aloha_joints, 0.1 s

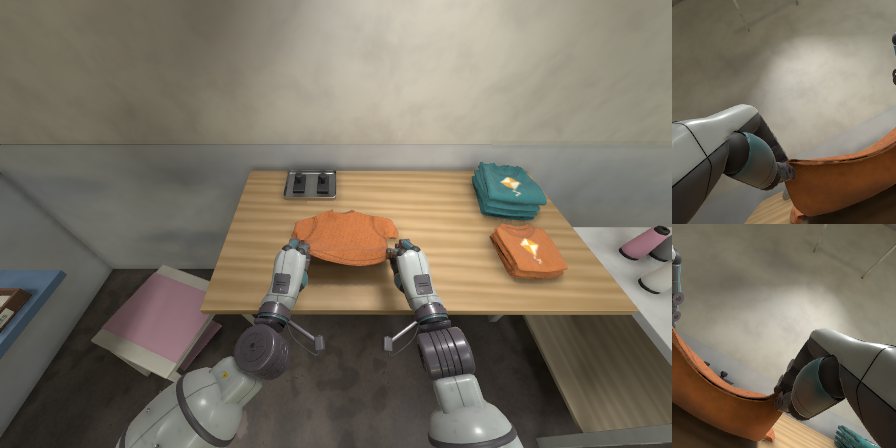R joints -1 8 -6 129 -10 -13 18, 580 -148 124, 82 13 -55, 55 3 83, 0, tips 20 46 154, 29 63 155, 7 60 155. L joints 14 32 -36 129 -61 -41 80, 580 80 128, 82 -14 -55, -56 2 -83, 0, tips 26 -53 153, 25 -69 156, 7 -57 153. Torso joints 489. Base. Head 0 48. Camera 189 0 673, 67 0 -74, 0 -100 0
[0.245, 0.561, -0.628, 2.245, -1.065, -0.711, 1.399, 0.00, 0.026, -0.053, 0.153, 0.025, -0.069, 0.156, 0.007, -0.057, 0.153, -0.013, 0.146, -0.109, 2.255, -0.172, -0.224, 0.311, 0.00, 0.020, 0.046, 0.154, 0.029, 0.063, 0.155, 0.007, 0.060, 0.155, 0.489, 0.000, 0.000, 0.000, 0.000, 0.837]

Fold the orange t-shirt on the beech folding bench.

[0.167, 0.539, -0.610, 2.214, -1.271, -0.659, 1.545, 0.00, 0.025, -0.082, 0.141, 0.029, -0.046, 0.146, 0.007, -0.052, 0.150, -0.076, 0.114, -0.091, 2.221, -0.196, -0.076, 0.301, 0.00, 0.025, 0.078, 0.141, 0.028, 0.041, 0.146, 0.007, 0.051, 0.149, 0.489, 0.000, 0.000, 0.000, 0.000, 0.837]
